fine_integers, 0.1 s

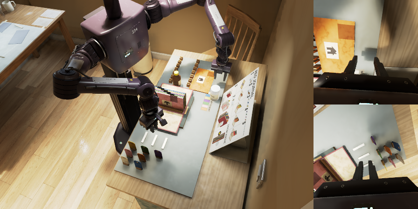R 448 -197 199, 0 -1 -100, 0 -100 1, 14. L 442 378 71, 0 0 -100, 93 35 0, 46. Base. Camera 961 -565 1185, -48 39 -79, 72 69 -10
44828,-19673,19887,31364,-18,-31,1384,44200,37756,7120,17825,25825,25,4572,0,0,0

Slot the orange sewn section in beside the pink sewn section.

44847,-19683,19869,31367,-19,-36,1384,44167,37771,6027,17939,25749,6,4572,6,-6,0
